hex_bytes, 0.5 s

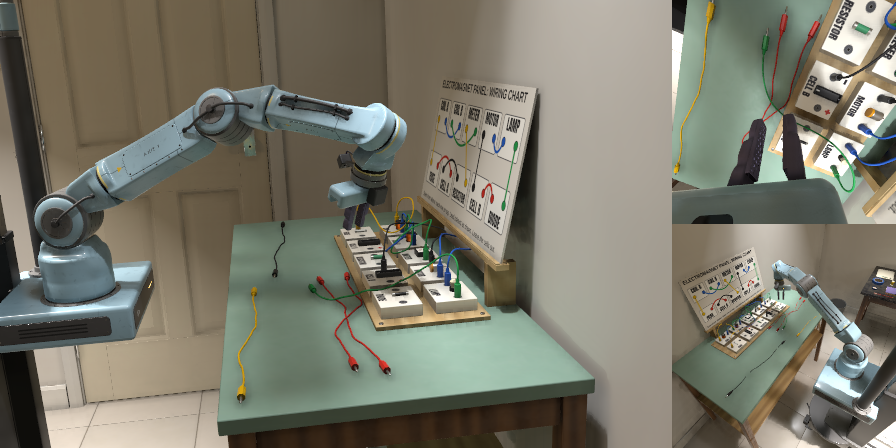R 25 333 1303, -24 93 28, 75 -1 66, 21. Base. Camera 1304, -1 25 97, 100 6 0

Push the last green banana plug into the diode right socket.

9D07ADAF2680B64AA2B62800800800
